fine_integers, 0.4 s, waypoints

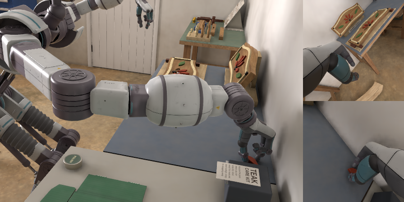R 977 -403 21, 0 0 -100, 93 38 0, 12, tips 21 35 153, 23 82 155, 8 54 93. L 453 681 176, 1 0 -100, -86 51 0, 13, tips 21 -34 153, 23 -81 155, 9 -54 93. Camera 721 -1272 609, -9 89 -44, 99 13 6
97658,-40261,2080,17524,26056,-41,1242,2123,3508,15323,2304,8173,15463,843,5409,9278,45346,68127,17592,-15542,27226,22,1302,2148,-3427,15330,2294,-8135,15484,888,-5402,9323

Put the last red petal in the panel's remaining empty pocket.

97669,-40265,1929,17525,26070,-59,444,2134,4157,15323,2303,7763,15456,860,5427,9243,45382,68110,17595,-15543,27226,26,1305,2155,-3440,15328,2254,-8168,15469,885,-5398,9329
